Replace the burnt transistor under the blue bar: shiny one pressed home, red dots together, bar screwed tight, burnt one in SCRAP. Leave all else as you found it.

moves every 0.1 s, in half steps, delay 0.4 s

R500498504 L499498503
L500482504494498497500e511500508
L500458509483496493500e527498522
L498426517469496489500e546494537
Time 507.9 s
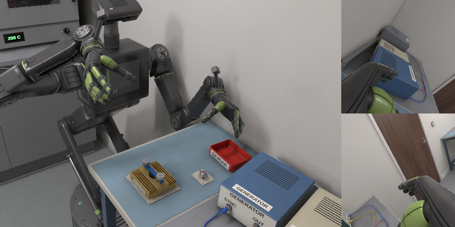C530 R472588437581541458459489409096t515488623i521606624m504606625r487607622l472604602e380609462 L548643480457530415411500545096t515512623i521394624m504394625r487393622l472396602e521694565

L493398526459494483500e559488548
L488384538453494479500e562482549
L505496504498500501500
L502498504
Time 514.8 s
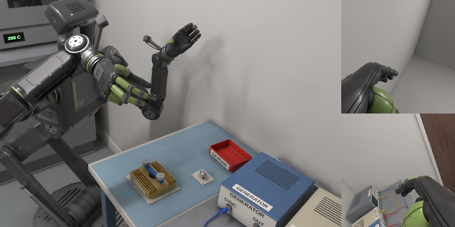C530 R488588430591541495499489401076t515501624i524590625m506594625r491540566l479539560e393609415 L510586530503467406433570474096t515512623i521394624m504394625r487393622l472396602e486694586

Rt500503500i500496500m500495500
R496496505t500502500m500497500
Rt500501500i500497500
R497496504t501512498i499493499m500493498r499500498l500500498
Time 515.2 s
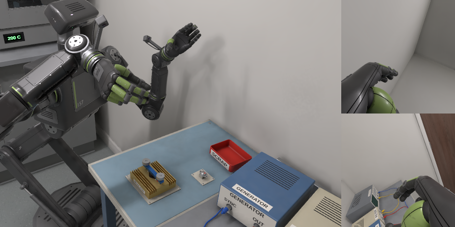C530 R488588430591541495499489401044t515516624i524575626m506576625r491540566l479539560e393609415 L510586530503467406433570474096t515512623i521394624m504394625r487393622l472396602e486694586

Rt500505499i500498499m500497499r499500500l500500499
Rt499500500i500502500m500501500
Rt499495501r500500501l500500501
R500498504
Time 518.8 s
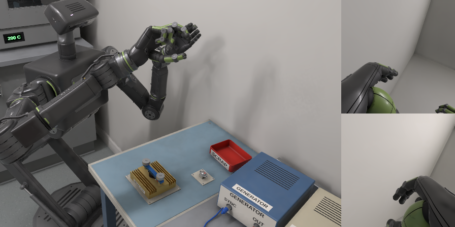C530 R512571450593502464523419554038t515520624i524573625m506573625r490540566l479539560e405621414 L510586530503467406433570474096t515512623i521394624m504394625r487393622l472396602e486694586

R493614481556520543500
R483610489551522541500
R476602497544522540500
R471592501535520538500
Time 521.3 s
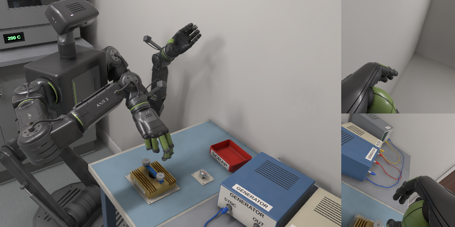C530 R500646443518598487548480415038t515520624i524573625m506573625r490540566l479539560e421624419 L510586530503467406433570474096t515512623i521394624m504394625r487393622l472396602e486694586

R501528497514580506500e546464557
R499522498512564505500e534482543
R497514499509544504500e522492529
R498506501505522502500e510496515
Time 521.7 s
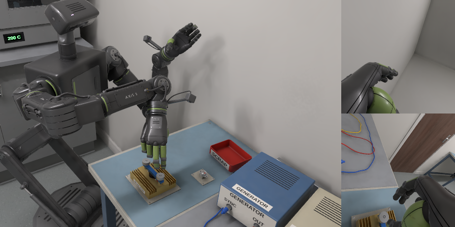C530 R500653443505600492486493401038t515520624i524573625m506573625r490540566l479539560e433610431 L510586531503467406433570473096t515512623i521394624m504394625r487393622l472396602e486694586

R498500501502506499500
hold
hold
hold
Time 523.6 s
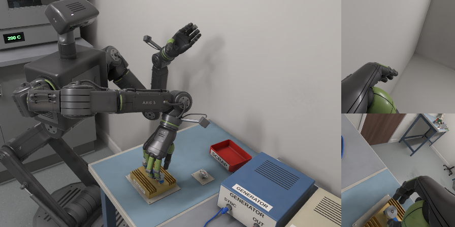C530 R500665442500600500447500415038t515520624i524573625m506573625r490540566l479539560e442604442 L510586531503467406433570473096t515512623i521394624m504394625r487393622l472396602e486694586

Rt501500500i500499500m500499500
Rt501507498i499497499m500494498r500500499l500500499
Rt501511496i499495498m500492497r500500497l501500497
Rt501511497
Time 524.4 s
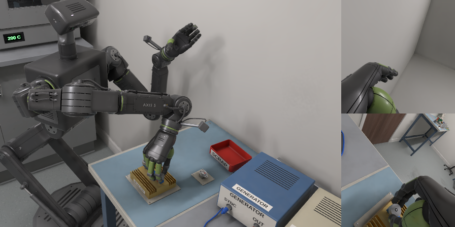C530 R500667442500600500447500415019t515530624i523563625m506564625r490540564l479539558e442604442 L510586531503467406433570474096t515512623i521394624m504394625r487393622l472396602e486694586

R498496501500488500500r500500497l500500498
R500496500500474500500t501516495m499490496l500500498
R498496501500446500500t501515496i499493498r500501497l500500498
R498498501500420500500t501514496i499494498m499491497l500501498e452480464
R498498501502402499500t500513496m500492497
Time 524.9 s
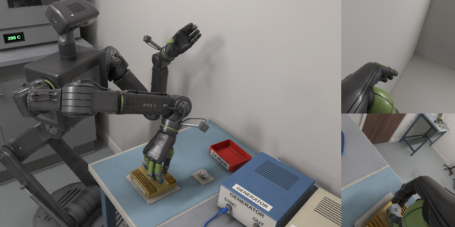C530 R500667442500600500447500415018t516530624i523563625m506564625r490540561l479540555e442604442 L510586531503467406433570474096t515512623i521394624m504394625r487393622l472396602e486694586

R498498501500392500500t500512496i499495498r500501499e426490444
R499498498500388500500t500511497m501493498l500501499
R497498499500388500500t500513496m500493497r500501499
R497498499500388500500t500515496r499501499e411524445
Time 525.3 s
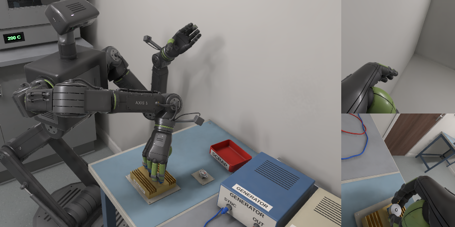C530 R500667442500600500492500400018t516530624i523562625m505563625r490541557l479541552e432601435 L510586531503467406433570474096t515512623i521394624m504394625r487393622l472396602e486694586

R497498499500390500500t500517495i500494499m500492497r499501499
R499496498502398499500t500520493i499492498m500491496
R499498498502410499500t500522493m500490496
R501498497502418499500t500519494r500501500
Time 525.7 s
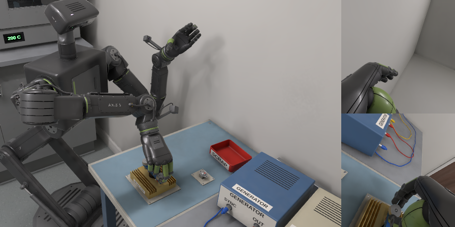C530 R500667442499600500568500426018t516529624i523562625m506563625r490542556l478542551e414603422 L510586531503467406433570474096t515512623i521394624m504394625r487393622l472396602e486694586

R501498497500420500500t500518495i499493498m500491497
R501498497500422500500t499516495i499494498m500493497
R501498497500420500500t499514496i499495499e518562491
R501498497501414502500t498512497i499496499m500495498e536582495
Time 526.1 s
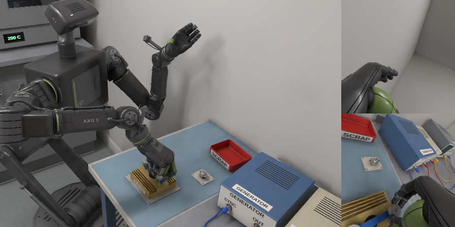C530 R500667443499600500598500483018t516530624i524562625m506563625r490543556l478542551e405609417 L510586530503467406433570474096t515512623i521394624m504394625r487393622l472396602e486694586

R500498496503408501500t498511497
R501500497503398501500t497510497m500495498
R502498499501392502500t496509497m500495498
R502498499502394504500t496508498
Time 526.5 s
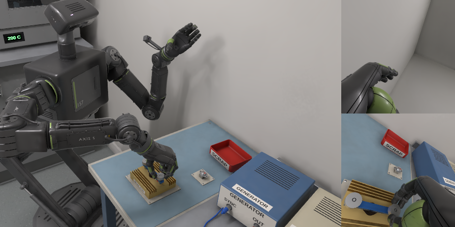C530 R500667443500600498588501548018t517529624i524563625m506562625r490543556l478542551e407624414 L510586531503467406433570474096t515512623i521394624m504394625r487393622l472396602e486694586

R501498502502404504500t497506498i499496498m500496498e597496556
R501498502501432502500t499502500i500498500m500498500
R500498500501460502500t500499500i500501500m500501500
R498498501501480502500t500496500i500503500m500503500
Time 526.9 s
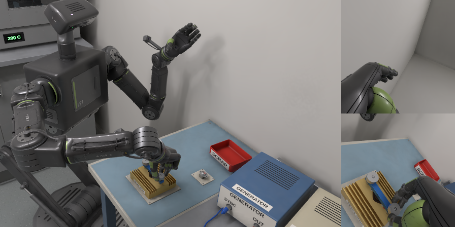C530 R500667442501600499541501591018t517530624i524564626m506563626r490543556l478542551e419628418 L510586531503467406433570473096t515512623i521394624m504394625r487393622l472396602e486694586

Rt500495500i499504500m500504500
Rt499492500i499507499m500508499r500498503l500498504
Rr500499503l500499503
Rt499496500i500503499m500504499r500498506l501498506
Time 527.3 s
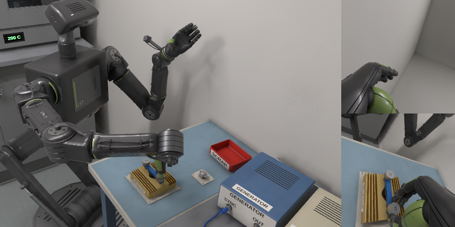C530 R500666442501600500488500599021t517529624i524567626m506565626r490543556l478542551e434628427 L510586531503467406433570473096t515512623i521394624m504394625r487393622l472396602e486694586

Rt499499500
R497496504i500499500m500499500l500500503
R497496504r500500502l500500502
Rr500500502l500500502
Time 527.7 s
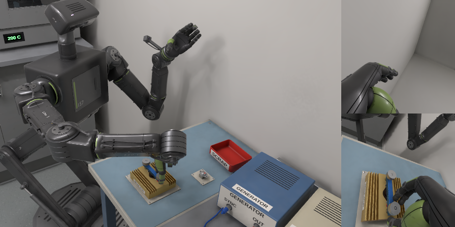C530 R500667442500600500487500599036t516522624i523573625m506573625r490542559l478540554e434628427 L510586530503467406433570474096t515512623i521394624m504394625r487393622l472396602e486694586

Rr500500502
Rr500500502
Rl501500501
R498500501500506500500t500503500m500499500r500499501
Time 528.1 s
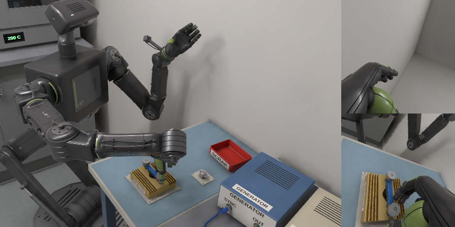C530 R500666442500600500487500599036t516522624i523573625m506572625r490541563l478540558e434628427 L510586530503467406433570474096t515512623i521394624m504394625r487393622l472396602e486694586

R496500502500518500500t500511498i500496500m500495499r500500499l501500499
R496500502500540500500t500504500i500499500m500498500r500499500l500499500
R496500500499568498500t501513497i500493499m500493498r500500498l500500498e432500456
R497500499499592498500t500494501i500501500m500502501r500500501l500500501
R497498499500606500500
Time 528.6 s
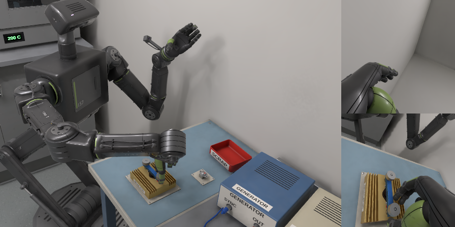C530 R500667442500600500490500600034t516523624i523572625m506572625r490540565l479539559e434628427 L510586531503467406433570474096t515512623i521394624m504394625r487393622l472396602e486694586

R497496504502606499500t500491502i500503501e413484466
R500496504501598497500t500496501r500500501e428466479
R499496503501592497500t500499500
R499496503501588497500t500501500
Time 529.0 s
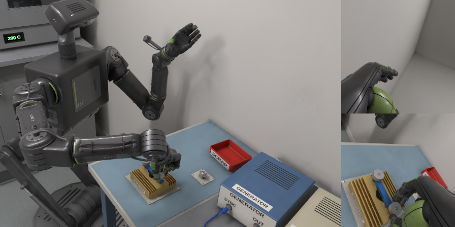C530 R500667442499600499543501590025t515528623i523569625m506568624r490540565l479539559e421628419 L510586530503467406433570474096t515512623i521394624m504394625r487393622l472396602e486694586

R499496503502586499500
R500496504500584500500e501468506
R500498504500586500500e515458512
R499498503500588500500
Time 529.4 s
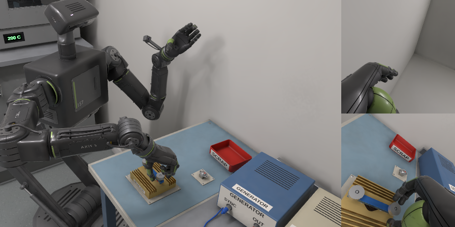C530 R499667442500600499592500539034t515522625i523571625m506571625r490540566l479539560e406623414 L510586530503467406433570474096t515512623i521394624m504394625r487393622l472396602e486694586

R499496503500596500500
R501498502500606500500e570464536
R501498502499612498500
R501496502500614500500
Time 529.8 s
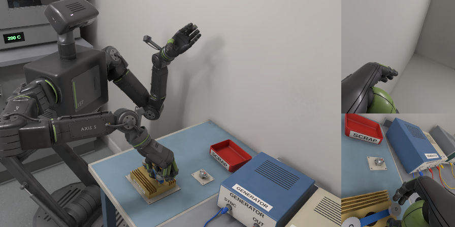C530 R499667442499600500595500470033t515523625i523571625m506571625r490540566l479539560e406614416 L510586530503467406433570474096t515512623i521394624m504394625r487393622l472396602e486694586

R499498503500614500500e590488557
R497500504501614502500t500503500i500498500m500497500e588488565
R497500504501610502500t500506500i500495500m500495500e577480570
R497498504501600502500m500495500e563476569
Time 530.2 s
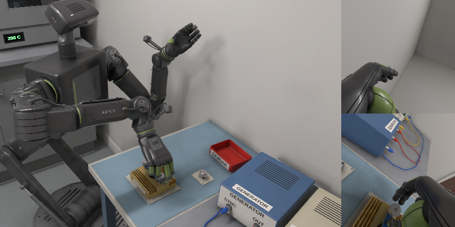C530 R499667442501600500554500416033t515523625i523571625m506571625r490540566l479539560e418609421 L510586530503467406433570474096t515512623i521394624m504394625r487393622l472396602e486694586

R499496503500576500500t500506500i500495500m500495500e546484553
R498496501500548500500t500503499i500499499m500499499
R497498499500516500500t501511497i500495499m500495498r500500498l500500499
R498498501500488500500t502520493i499490497m499490496r500500497l501500497
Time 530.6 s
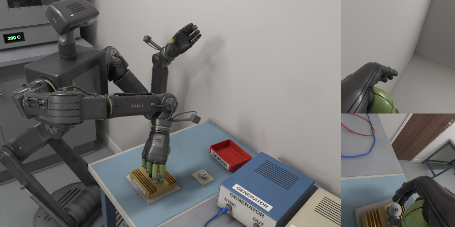C530 R500667443500600500476500403026t515526625i523568625m506567625r490540566l479539560e435606434 L510586530503467406433570473096t515512623i521394624m504394625r487393622l472396602e486694586

R498498501500454500500t503527490i498487496m499487495
R497496499500426500500r500500497e459482469
R497496499500404500500i498487496m500488495r500500497l501500497
R497496499500394500500t502525490
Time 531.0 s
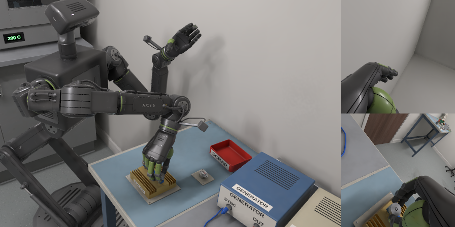C530 R500667443500600500452500412019t516531624i524564625m506565625r490540565l479539559e441604441 L510586531503467406433570473096t515512623i521394624m504394625r487393622l472396602e486694586

R497496499500388500500t501524491m500489496r500500497
R499498498500388500500t501523491i499489496m500490496r500500497l500500498
R499498498500386500500t501521493i499490497m500491497l500500498
R499498498502386499500t501519494i499492498m500492497r500501497l500501498e413532450
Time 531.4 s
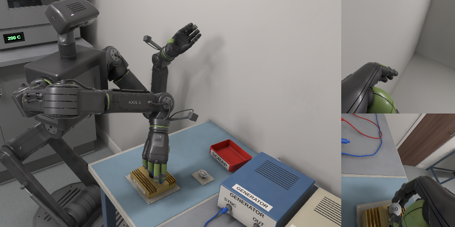C530 R499667443500600500516500401017t516531624i523564625m506564625r490540561l479539555e429601432 L510586531503467406433570473096t515512623i521394624m504394625r487393622l472396602e486694586

R500498500502396499500t501517494i498493498m500493497
R500498500501408497500t501515495i499494498m500494498l500501499
R500498500500414500500t500513496i499494498m500495498r499501499l500501499
R500498500500418500500
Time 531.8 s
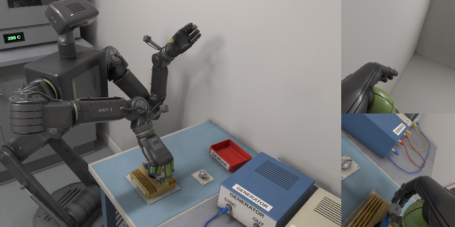C530 R499667443499600500584501446017t515531624i524563625m506563625r490540558l479540553e411607420 L510586530503467406433570474096t515512623i521394624m504394625r487393622l472396602e486694586

R500498500500422500500t501517495i499493498m500493498r500502499l500501499
R500498500500422500500t501519494i498492498m500493497e511556490
R500498500500414500500m500492497e529572494
R500498500503408501500t500518494m500493497
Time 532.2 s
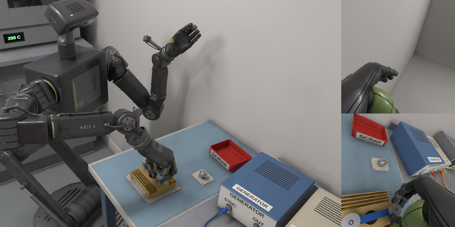C530 R499667442499600499600501501018t515530624i524564625m506564625r490541557l479541552e404612416 L510586530503467406433570474096t515512623i521394624m504394625r487393622l472396602e486694586

R500498500501400502500
R501498502501392502500t499516495m500494498
R499498503501392502500
R499498503501398502500t499513496i499492498m500494498
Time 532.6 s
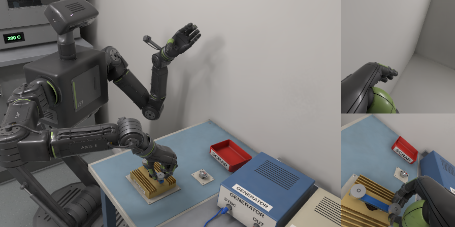C530 R499667442500600499576500564018t516531624i523564625m506563625r490543556l478542551e409625414 L510586530503467406433570474096t515512623i521394624m504394625r487393622l472396602e486694586

R499498503501422502500t500506498i500497499m500497499e575494549
R497498504499450503500t500499500i500501500m500500499
R497498504498484501500t500497500i500503500m500502500
R497498504498512501500t500496500i500505500m500504500
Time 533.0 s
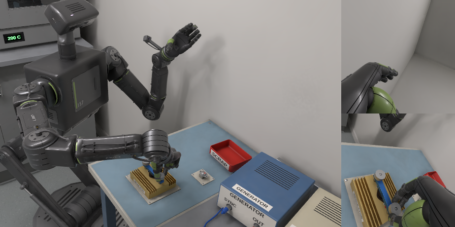C530 R500667442501600500510500599018t516531624i523565625m506564625r490543556l478542551e427629422 L510586530503467406433570474096t515512623i521394624m504394625r487393622l472396602e486694586

R496498502501544502500t499494500i500506500m500507500r500498502l500499501
R496498502501572502500i500503500m500505500r500498506l500498505
R497498499500596500500r500500505l500499504e414496452
R497498499499606498500t499499500r500499503l500499503
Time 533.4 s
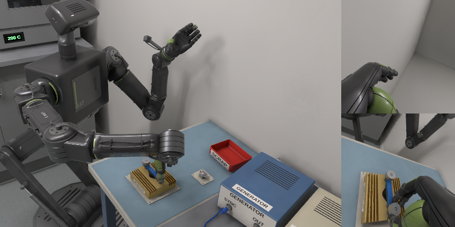C530 R500667442501600499494501600024t517528624i524567625m506566625r490543556l478542551e432628425 L510586530503467406433570473096t515512623i521394624m504394625r487393622l472396602e486694586

R496496502501604497500r500500502l500500502
R497498504502598499500e434472480
R500498504502592499500r500500502
R500498504502588499500r500500502l501500502
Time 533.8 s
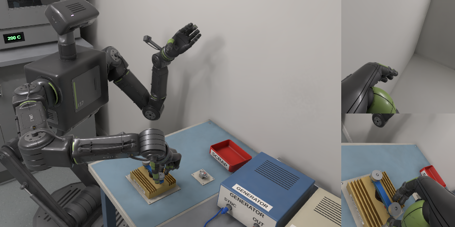C530 R500667442500600499555501583032t516523624i524571625m506571625r490541561l478540555e415627416 L510586530503467406433570474096t515512623i521394624m504394625r487393622l472396602e486694586

R500498504500586500500e483464502
R499496503500584500500r499500502
R499496503499586498500l500500502e518462513
R499496503500590500500r500500502
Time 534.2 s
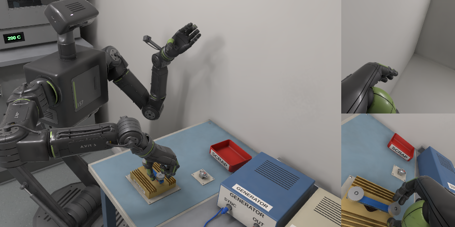C530 R499667442500600500593500536032t515523624i524571625m506571625r491541563l478540557e405623414 L510586530503467406433570474096t515512623i521394624m504394625r487393622l472396602e486694586

R501496502500598500500e554464526
R501498502500608500500l500499500
R499498503500612500500e587470547
R499498503500614500500t500504500i500495500m500496500
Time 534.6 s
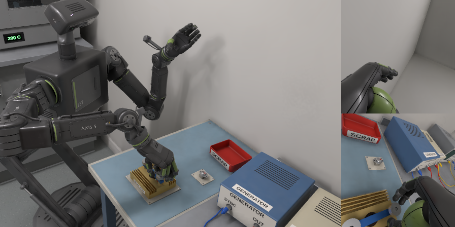C530 R499667442500600500594500467032t515523624i524570625m506571625r490541565l478540559e407614416 L510586530503467406433570474096t515512623i521394624m504394625r487393622l472396602e486694586

R499496503498608501500
R499500503498598501500t500504500i500495500m500495500e575496553
R497500504501572502500t500504500i500496500m500495500e553490545
R496498502501544502500e530486532
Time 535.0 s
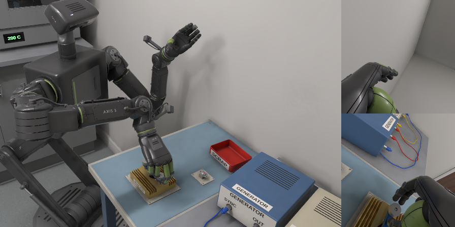C530 R499667442500600500551500414032t515523624i524570625m506571625r490541566l478539559e419609422 L510586530503467406433570473096t515512623i521394624m504394625r487393622l472396602e486694586

R498496501500520500500t500499500i500499500m501500500
Rt501508497i499495498m500497498r500500499
Rt502519494i499490497m500492496r500500497l501501498
R498498501500500500500t503526490i498487495m499488494l501501497
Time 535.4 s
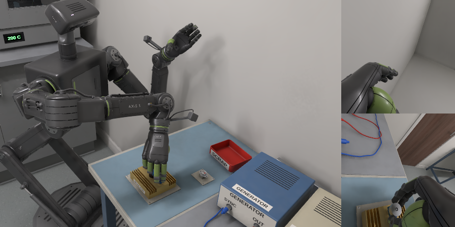C530 R500667443500600500491500400022t515528624i524565626m506565625r490541566l478539559e434607432 L511586531503467406433569473096t515512623i521394624m504394625r487393622l472396602e486694586

Rm499489495r500500497
R498496501500490500500t502525491i498487496m499488496r500500497l501500498
R496496500500476500500l500500498
R496496500500448500500i498486496r500500497l500500498e462490475
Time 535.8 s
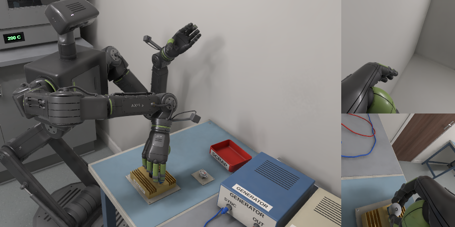C530 R500667443500600500486500401018t515530623i524563625m506564624r490541564l479539558e435606434 L510586531503467406433570474096t515512623i521394624m504394625r487393622l472396602e486694586

R497498499500420500500t502522492i498487496m500490496l500500498
R497498499502402499500t501519494i498489497m500492497r499500497l500501498
R497498499502392499500t501516495i498491497m500493497l500501498e415514445
R497498499500388500500t500513496i498493497m500494497r500501497l500501498
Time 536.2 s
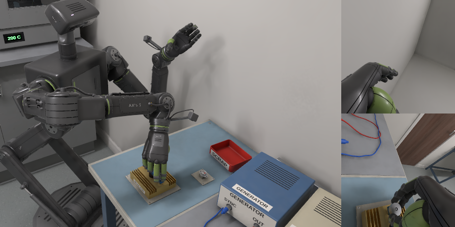C530 R500667443500600499498499400017t516531623i524563625m505563625r490541561l479540555e434606433 L510586531503467406433570473096t515512623i521394624m504394625r487393622l472396602e486694586

R498498501500388500500t500511497i498494498m501496498r500501498l500501498
R498498501500398500500t500510497e433532467
R498498501500410500500t500514496i499492498m500494498r500501499l500501499
R498498501502416499500t500517495i499490497m500492498
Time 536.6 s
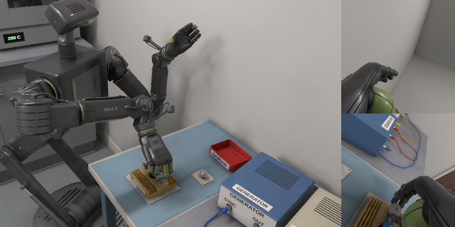C530 R499667443500600500574500432017t516530624i524563625m506563625r490541558l478541552e414608421 L510586530503467406433570474096t515512623i521394624m504394625r487393622l472396602e486694586

R500498500502418499500t500518494i499489496m499492497r500502499
R500498500500418500500m500492497
R500498500500416500500t500516495i498490497e515546494
R500498500500410500500i498491497m500493497
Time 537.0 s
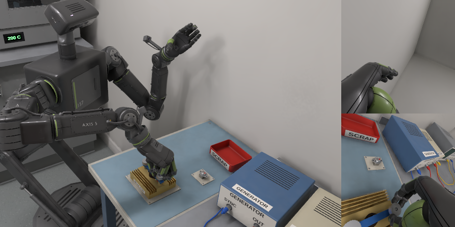C530 R499667443499600499600501496018t515530624i524563625m506563625r490542556l478542551e404614415 L510586530503467406433570474096t515512623i521394624m504394625r487393622l472396602e486694586

R498498501500406500500
R498498501500398500500t500515495
R500498500500390500500
R500498500500394500500
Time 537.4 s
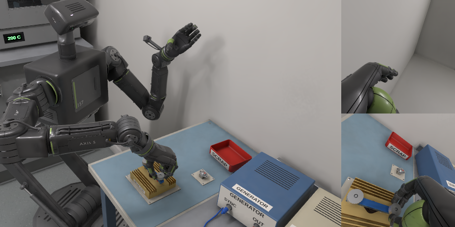C530 R499667442500600500588500547017t515530624i524563625m506563625r490543556l478542551e405620414 L510586530503467406433570474096t515512623i521394624m504394625r487393622l472396602e486694586

R499498503498404501500t500512497i499493498m500495498e590498552
R499498503499430503500t500504499i499497499m500498499
R498498501499460503500t500499500i500501500m500501500
R496498502498492501500t499497500i500503500m500503500
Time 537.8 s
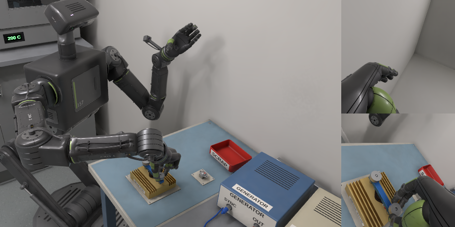C530 R500667442501600500523500597017t516531624i524563625m506563625r490543556l478542551e423628420 L510586530503467406433570474096t515512623i521394624m504394625r487393622l472396602e486694586

R496498502498520501500t499495500i500505500m500505500
R498498501498554501500t499494500i500506500m500507500r500498504l500498504
R498498501498580501500m500505500l500499503e423498456
R496498500500600500500r500498507l501498506
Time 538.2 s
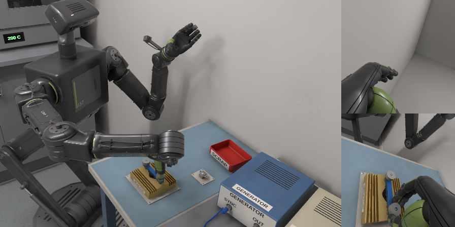C530 R500667442500600500491500600021t516528624i524565625m506564625r490543556l478542551e432627426 L510586531503467406433570473096t515512623i521394624m504394625r487393622l472396602e486694586

R496498500502608499500
R498498501501604497500l500500503e418474473
R499496503499596498500r500500502l500500502
R500496504500588500500r500500502l500500502e456464494
